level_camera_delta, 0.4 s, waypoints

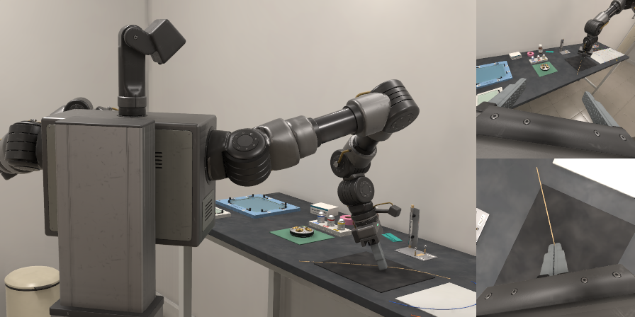R 392 606 1757, 36 93 -11, -29 0 -96, 0. L -194 357 2007, 92 40 -1, -5 9 -100, 110. Camera 1477, 0 18 98, 100 -2 0

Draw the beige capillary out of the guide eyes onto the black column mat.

R500500500500500500527 L500500500
